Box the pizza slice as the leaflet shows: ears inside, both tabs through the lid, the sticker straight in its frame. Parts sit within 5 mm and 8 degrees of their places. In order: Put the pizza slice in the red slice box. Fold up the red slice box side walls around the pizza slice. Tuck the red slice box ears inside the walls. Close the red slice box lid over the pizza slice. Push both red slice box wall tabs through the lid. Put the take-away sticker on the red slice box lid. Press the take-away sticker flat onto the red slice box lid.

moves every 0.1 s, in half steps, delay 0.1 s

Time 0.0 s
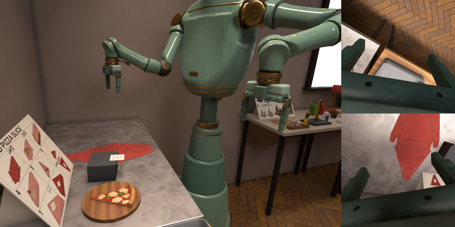C516 R426547520499600500565500424110e490518543 L574551404501600500565500424110e637471429

hold
Le496492495
Le495480491
L500498500e495476491
Le496478493
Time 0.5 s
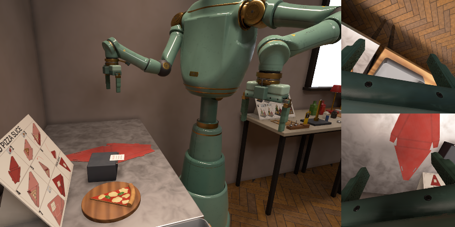C516 R426547520499600500565500424110e490518543 L574551404501600500565499424110e636469428

hold
Le495486494
hold
Le496488495
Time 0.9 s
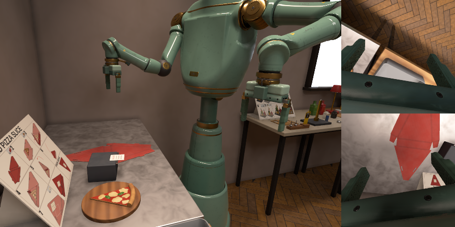C516 R426547519499600500565500424110e490518543 L574551404501600500565499424110e635465426

hold
Le496492495
hold
Le499490496
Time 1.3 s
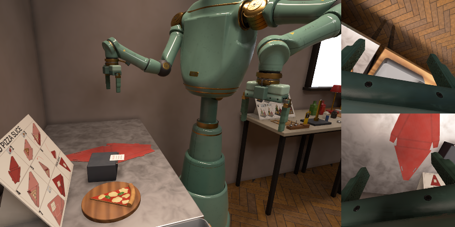C516 R426547520499600500565500424110e490518544 L574551404501600500565500424110e634463426

hold
hold
hold
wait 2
Re492506515
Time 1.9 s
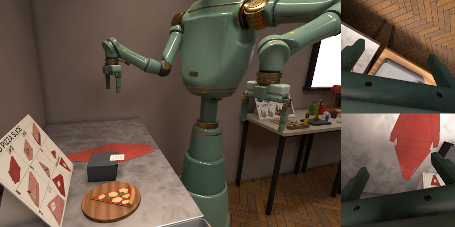C516 R426547520499600500565500424110e490518544 L574551404501600500565500424110e634462425

Re483510530
R500498503e483510530
hold
hold
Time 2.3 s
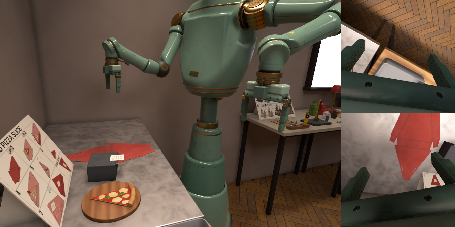C516 R426547520499600500565500424110e487519548 L574551404501600500565500424110e634462425

hold
B500500501
B503499510
B509498525
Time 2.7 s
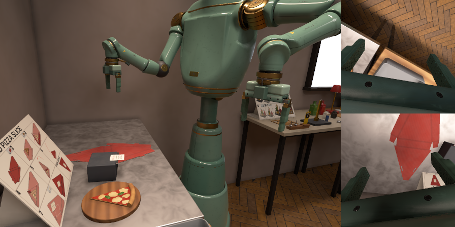C516 R426547519499600500565500424110e486520548 L574551404501600500565500424110e635462426

B514498540
B518497552
B521496562
B523497566
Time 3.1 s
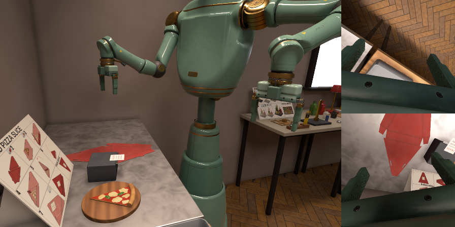C516 R424547498500600500575500434110e479519532 L587551404501600500575500434110e645462435

B523497566
B521496563
B518497555
B515498542
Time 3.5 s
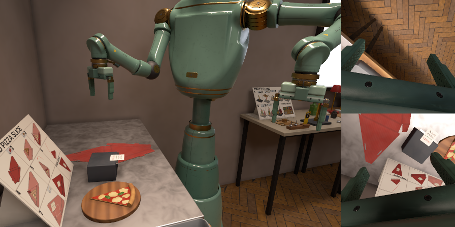C516 R427547467500600500587500450110e475519513 L605551407501600501586500450110e656462449

B510498528
hold
hold
hold
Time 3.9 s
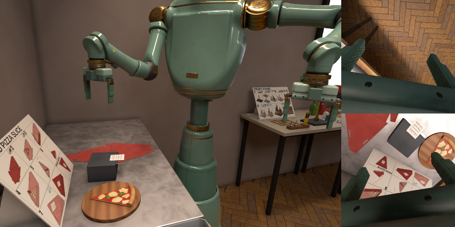C516 R429547456500600500590500456110e474519507 L611551409501600501590500456110e658462452

hold
hold
hold
R497500503501498502500
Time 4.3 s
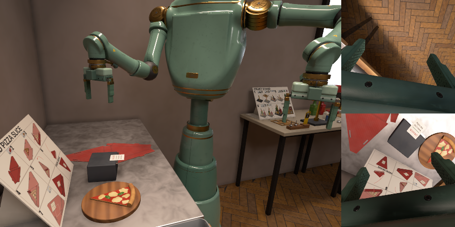C516 R429547456500600500590500456110e474519507 L611551409501600501590500456110e658462452

R492500507505496506500
R482498510512494514500
R472496513518490521500
R462494517525484529500
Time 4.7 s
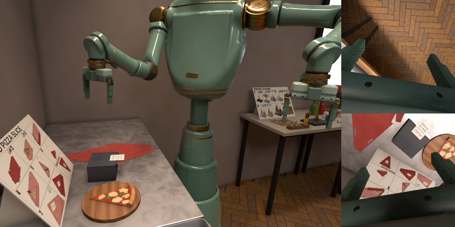C516 R426546458492600506591510460110e473519507 L611551409501600501590500456110e658462452

R452486518533480538500
R442472521539476546500
R435454519544472552500
R431434514552470558500
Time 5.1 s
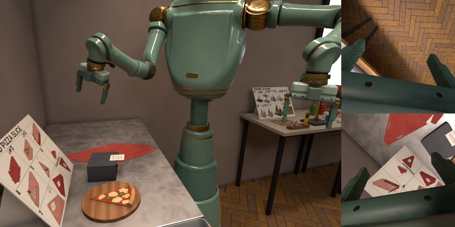C516 R415542462460587528587546482110e470518507 L611551409501600501590500456110e658462452

R432412503560468567500
R440388488567466575500
R458362470575464581500
R487342445584464589500
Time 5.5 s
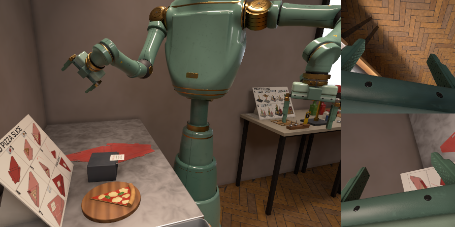C516 R401520461417535543550580532110e465517506 L611551409501600501590500456110e658462452

R526336417592468598500
R575344391600474604500
R628368372609484609500
R670410370610506614500
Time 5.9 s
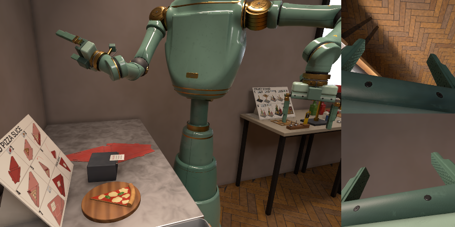C516 R411486441418444515485545588110e461515506 L611551409501600501590500456110e658462452

R682456389598532611500e484488493
R662486422573550598500e482486492
R635498448547560586500e488486489
R613504466527564577500e493486485
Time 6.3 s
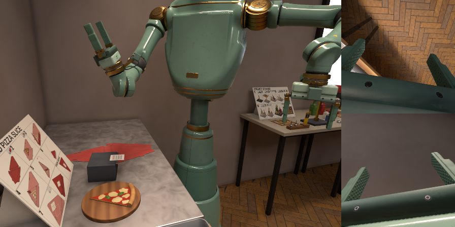C516 R444477421471407478501476597110e459513504 L611551409501600501590500456110e658462452

R601506477511566572500e497486484
R592506484502568567500e498486486
R587508488493568566500e500484484
R583510492485566566500e500484484
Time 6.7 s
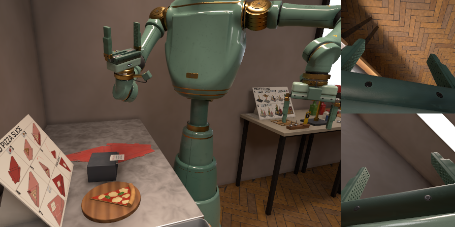C516 R470479415514406470567487573110e459509500 L611551409501600501590500456110e658462452

R583514495477564565500e501484483
R582518498469562566500e500484482
R584522499461558568500e498478483
R588526501452554573500e496474477
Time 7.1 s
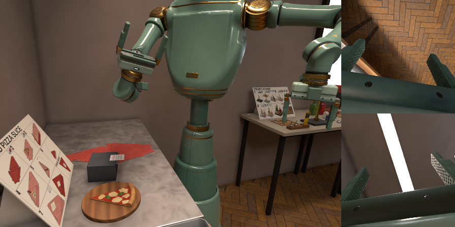C516 R489483413546415473587538530110e459505496 L611551409501600501590500456110e658462452

R596532502442546583500e491466474
R608546503427534605500e481446466
R598562501418516626500e471420457
R560578491422500633500
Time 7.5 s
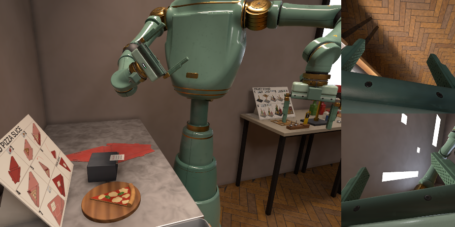C516 R511493413589456487540588473110e455493489 L611551409501600501590500456110e658462452

R510586484432490629500
R470588483440482620500
R444584487445474608500
R430578492450466595500
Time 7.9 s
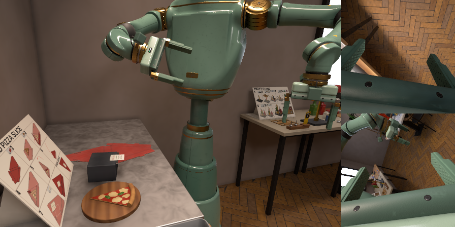C516 R511512410590544496467562429110e451473482 L611551409501600501590500456110e658462452

R420570495458460586500
R415560499468456580500e511460488
R413546500477454572500e518470487
R413534500484456564500e516474489
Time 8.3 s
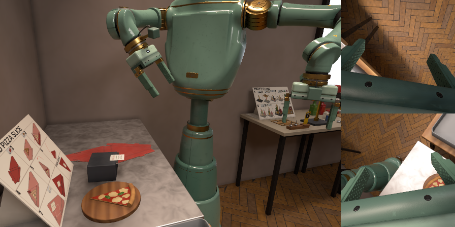C516 R492527409546589498469514406110e453464479 L611551409501600501590500456110e658462452

R416522498487458559500e513478491
R425512498492462552500
R432502498496468545500
R444496496500474540500
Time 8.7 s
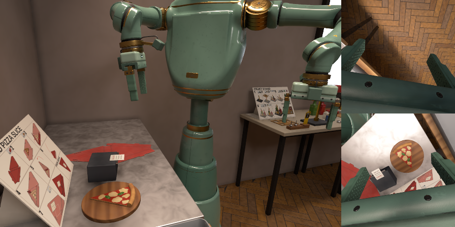C516 R474531408506600498498498400110e455459478 L611551409501600501590500456110e658462452

R455494496500478534500e513494494
R463494497500482524500
R473496499502486517500
R483494499502492511500
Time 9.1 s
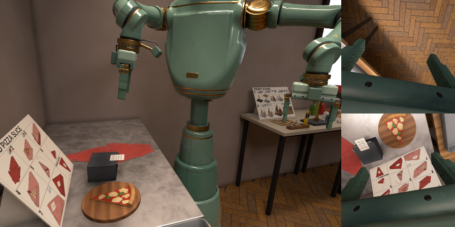C516 R463530407483599496515499401110e457457477 L611551409501600501590500456110e658462452

hold
hold
hold
R500500503
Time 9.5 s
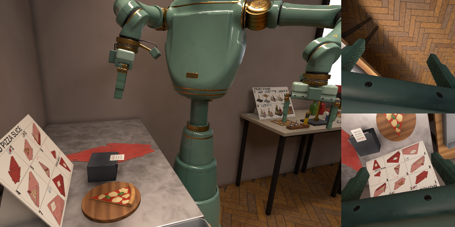C516 R462530407480598497517500402110e458457477 L611551409501600501590500456110e658462452

hold
R498502501 L500502500
R500508500e500508500 L500508500e500508500
R501516502e499514498 L500516503e501518502
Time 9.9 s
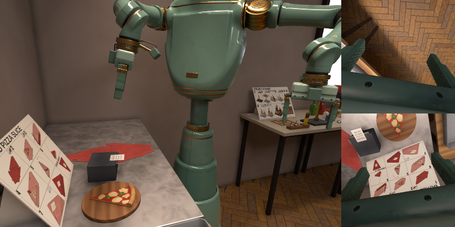C516 R462531407480598497517500401110e457458477 L611552409501600501590500456110e658463452

R501524502e497520500 L500522503e501526502
R500530500e499528498 L501530502e501532502
R500536500e499536498 L500538500e500540500
R500544500e496542498 L500544500e500546500
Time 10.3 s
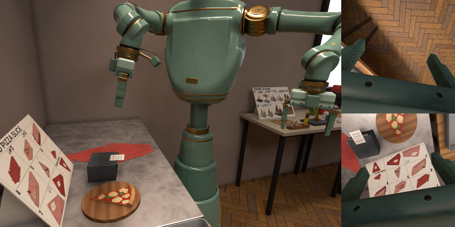C516 R462538407480598497517500402110e457464476 L611559409501600501590500456110e658470452

R498552501e496546498 L500550500e499548498
R498556501e497550497 L500556500e497550497
R500552500e497548497 L498552501e497548497
R501548502e496544498 L500548503e499544498
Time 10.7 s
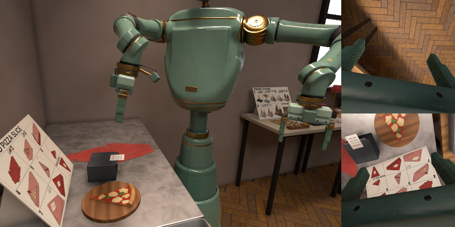C516 R462550407480598497517500401110e457475476 L611571409501600501590500456110e658481452

R501536502e496534498 L501536502e500536500
R500532500e496530498 L501532502e499532498
R500534500e495532497 L500534500e500534497
R500540500e493536498 L500538500e500538497
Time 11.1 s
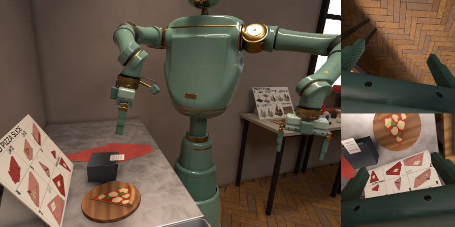C516 R462558407480598497517500401110e456483475 L611579409501600501590500456110e658489451

R500542500e492540497 L500542500e500542497
R500542503e492540497 L500544500e500542497
R500540503e492538497 L500540503e500538497
R500542500e493538495 L498540501e499538496
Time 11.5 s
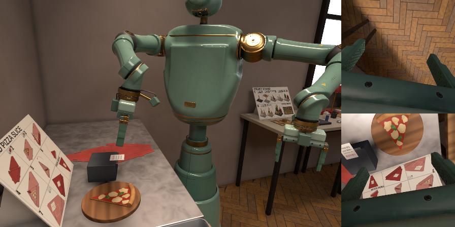C516 R462568407480598497517500401110e454491475 L611589409501600501590500456110e658498451

R500544500e493540495 L500544500e499540496
R500540500e490538495 L500540500e500538497
R500538500e490538495 L501540502e500538497
R500546503e490540495 L501544502e498540494
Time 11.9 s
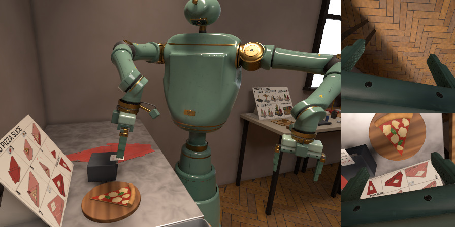C516 R462578407480598497517500401110e452500473 L611598409501600501590500456110e657507450

R500542503e490538495 L500542500e498538494
R500538500e492536494 L500540500e498536494
R500538500e492536494 L500538503e498534494
R500540500e490536495 L498538501e498534494
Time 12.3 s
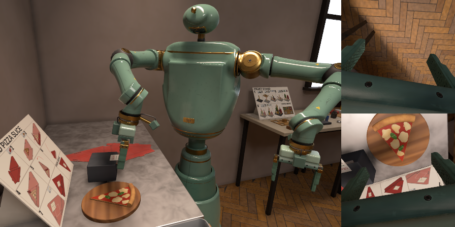C516 R462587407480598497517500401110e450508472 L611608409501600501590500456110e657515449

R500536500e489534493 L500536500e498532494
R498540501e489536493 L501540502e498534494
R500542503e489538493 L500542500e498534494
R501536502e491534492 L500538500e496532493
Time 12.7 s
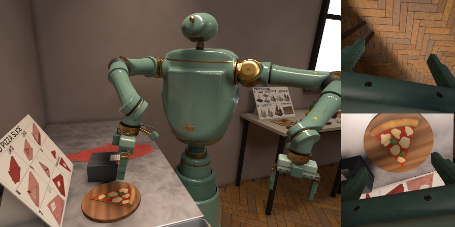C516 R462596407480598497517500401110e447517471 L611617409501600501590500456110e657522448

R501534502e491532492 L500536503e498528494
R498534501e489532493 L501534502e496526493
R500530500e489528493 L500530500e496524493
R500524500e489524493 L498524501e498520494
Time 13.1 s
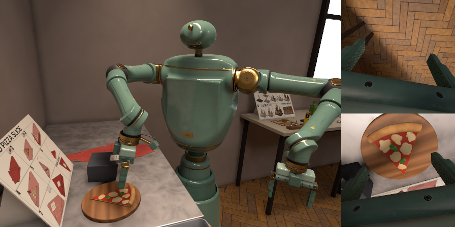C516 R462604407480598497517500401110e445523470 L611624409501600501590500456110e656528447

R500518503e490516495 L500518500e498512494
Re495508497 L500510500
hold
R501500502
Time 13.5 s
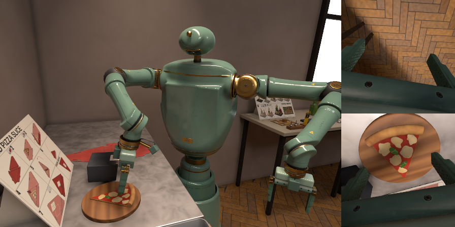C516 R462606407480598497517500401110e443525469 L611627409501600501590500456110e656529446

L501500502
hold
hold
R496516501498500501483
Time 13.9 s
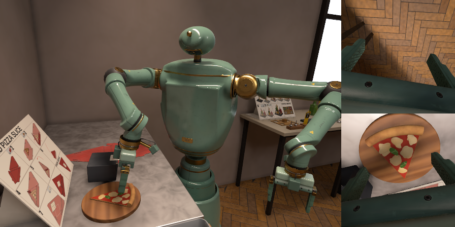C516 R462606407480598497517500401110e443525469 L611627409501600501590500456110e656529446

R492534499
R486544499
R486548499500502500500
R487544498
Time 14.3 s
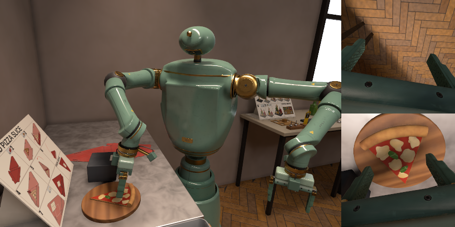C516 R459615406479598497516500401093e444532468 L611627409501600501590500456110e656529446

R490536498
R493524501
R498512501
R501506502
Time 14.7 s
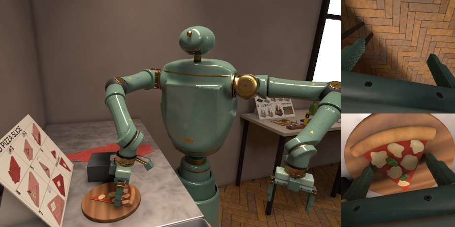C516 R458621406479598497516500401093e444536468 L611627409501600501590500456110e656529446

R500506500
R498508501
R500508503
hold
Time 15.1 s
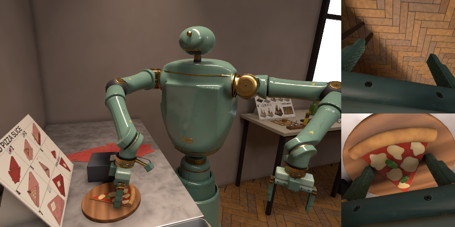C516 R458622406479598496516500401093e445536468 L611627409501600501590500456110e656529446

hold
R501502502500500500497
R501498502
R501498502500500500497
hold
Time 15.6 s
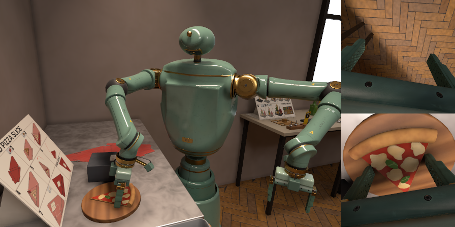C516 R458622406479598497516500401087e445536468 L611627409501600501590500456110e656529446

R498498501500500500497
hold
hold
hold
R501500502500500500497
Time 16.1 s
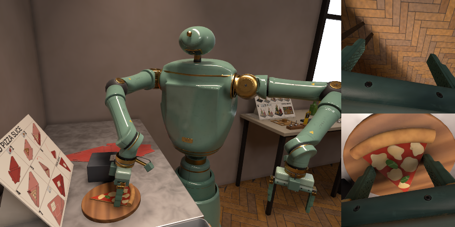C516 R458622406479598497516500401085e445536468 L611627409501600501590500456110e656529446

R501500502500500500496
R500500500500500500509
R500500500500500500497
hold
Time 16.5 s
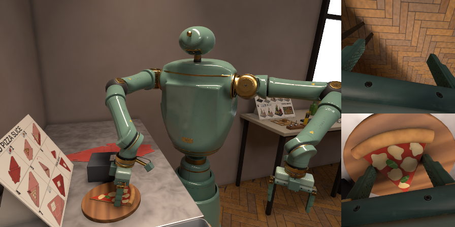C516 R458622406479598497516500401083e445536468 L611627409501600501590500456110e656529446

hold
hold
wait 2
R500484500500500500497 L474500509500526500500
R500468503500502500496 L447500519500556500500
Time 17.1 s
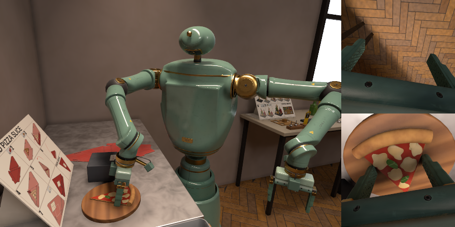C516 R458621406479598497516500401080e444535468 L610627409501600501588500453110e656531446

R498452507499512498509 L433498523499572498500
R499442511500524500497 L424498525499582498500
R496434517500538500500 L418500528500588500500
R495434522500550500500 L418500528500586500500
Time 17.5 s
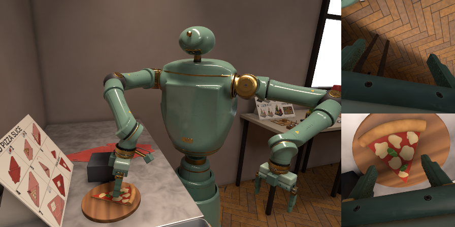C516 R458610408479598499503500400075e442527470 L595627415501600500547500412110e653543442

R495452522500546500500 L436500523500570500500
R496480514502524499500 L469500513500534500500
hold
R501500502501500502500
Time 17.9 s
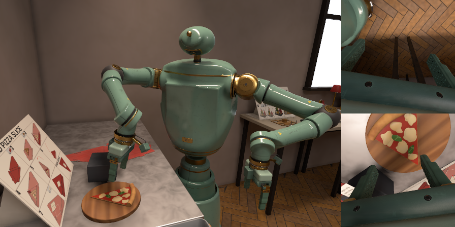C516 R457602411480598504477499403075e440523471 L584627418501600500508500400110e649551440

hold
R500498500
hold
R500500500500500500519
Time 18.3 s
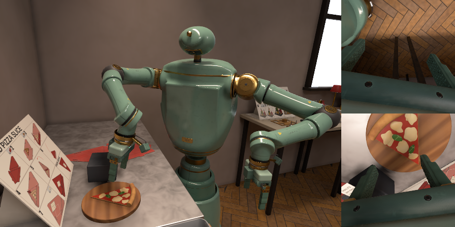C516 R457602411479598504478500403075e441523471 L584627418501600500509500400110e649551440

R502514499500492500500
R503536495500482500500
R504552489500472500500
R507562486499466498500
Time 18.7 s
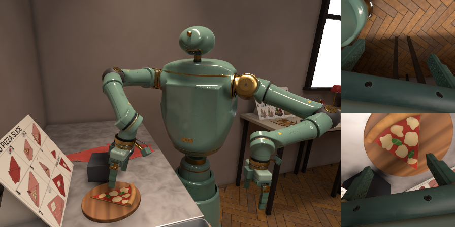C516 R457609410479598502490500400094e442527470 L584627418501600500509500400110e649551440

R507560486499468498500
R507550489500474500500
R505534493500482500500
R502518499
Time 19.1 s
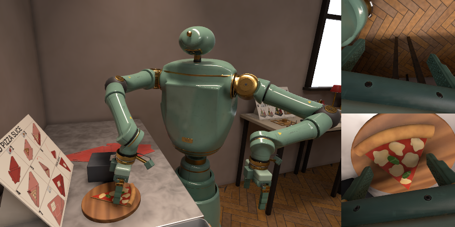C516 R459620407479598498510500401094e445535468 L584627418501600500509500400110e649551440

R498508501
R498506501
R500504500
hold
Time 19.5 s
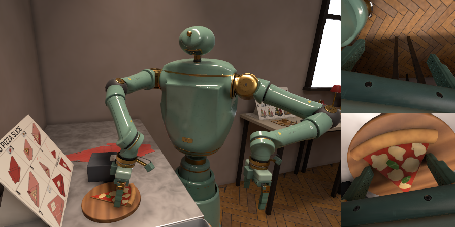C516 R459622407479598498511500401094e445536468 L584627418501600500509500400110e649551440

hold
R500506500
R500508500
hold
hold
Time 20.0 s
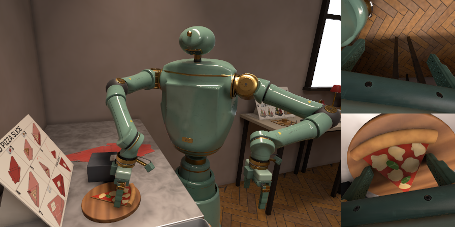C516 R459622407479598498511500401094e445536468 L584627419501600500509500400110e649551440

R500504503500500500497
R501498502500500500496
hold
R500498500500500500497
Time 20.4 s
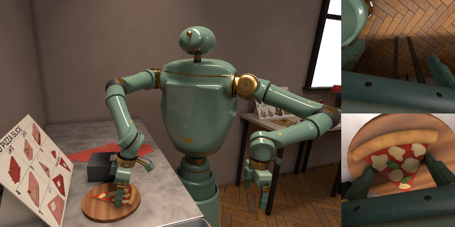C516 R459622407479598498511500401090e445536468 L584627418501600500509500400110e649551440

hold
hold
R498498501500500500497
hold
hold
